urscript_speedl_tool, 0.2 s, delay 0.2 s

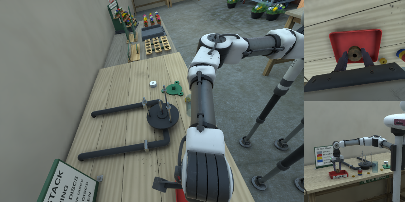R 36 465 64, -1 100 -1, -8 0 100, 41. Base. Camera 534, -13 70 70, 98 19 0

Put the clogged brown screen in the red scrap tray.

speedl(in_tool([-0.001, 0.000, 0.061, 0.00, 0.00, 0.00]), a=5)
rq_move(184)
set_base([0.000, 0.000, 0.00])
